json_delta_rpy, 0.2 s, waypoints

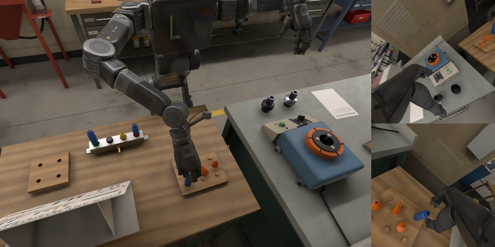R 635 -163 979, 0 0 -100, 100 8 0, 36, tips 15 21 124, 24 72 125, 6 73 125, -10 40 66, -22 39 59. L 336 352 1222, 0 0 -100, -100 0 0, 96, tips 15 12 123, 21 -106 124, 4 -106 125, -13 -107 122, -28 -104 102. Base. Camera 917 -317 1640, -57 25 -78, 33 94 6

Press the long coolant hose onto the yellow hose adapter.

{"right": {"position": {"x": 2.4, "y": 0.3, "z": -8.1}, "rotation": {"roll": 0.1, "pitch": -0.4, "yaw": 0.0}, "thumb": {"thumb_x": -0.5, "thumb_y": -0.5, "thumb_z": 0.0}, "index": {"index_x": 0.5, "index_y": 0.0, "index_z": -0.1}, "ring": {"ring_x": -0.1, "ring_y": 0.0, "ring_z": -0.1}, "little": {"little_x": 0.2, "little_y": -0.1, "little_z": -0.1}}, "left": {"position": {"x": -0.4, "y": -0.6, "z": 0.3}}, "base": {"forward": 0.0, "left": 0.1, "turn_left": 0.0}}
